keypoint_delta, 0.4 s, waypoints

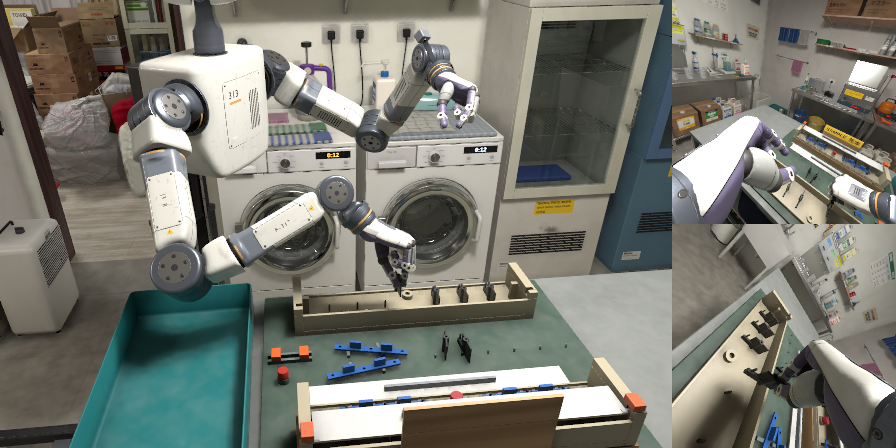R 120 602 875, 14 94 -32, 99 -13 6, 0, tips 15 40 125, 16 53 126, 6 44 65, -10 41 58, -21 41 52. L 243 342 1086, -31 62 -72, -85 15 50, 8, tips 15 -30 125, 15 -63 126, 6 -43 74, -10 -41 66, -21 -39 60. Camera 717, -1 47 88, 100 1 0

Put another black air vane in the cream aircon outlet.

R477528512498500500498500500t501509497i502491497m500500500r500500501l501499500 L501500499502499499494501504t501500499i500500500m500500499r500500500l500500500
